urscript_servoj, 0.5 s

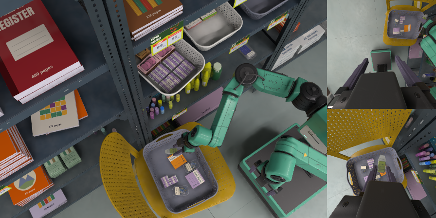R joints 100 60 -113 95 68 -65 74, 584 -360 754, 37 -21 -90, -52 -86 -1, 26. L joints 134 -12 -95 36 128 -115 55, 455 -43 1067, 0 0 -100, 0 -100 0, 80. Torso joints 575. Camera 802 -51 2200, -18 -32 -93, -83 55 -3
servoj([1.7406, 1.0389, -1.9743, 1.6575, 1.1955, -1.1408, 1.2920]) # right
rq_move(173) # right
servoj([2.3333, -0.2162, -1.6567, 0.6196, 2.2424, -2.0142, 0.9588]) # left
rq_move(0) # left
set_torso([0.575])

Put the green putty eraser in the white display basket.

servoj([1.9459, 1.0619, -1.8504, 1.6913, 1.2637, -1.4672, 1.3322]) # right
rq_move(198) # right
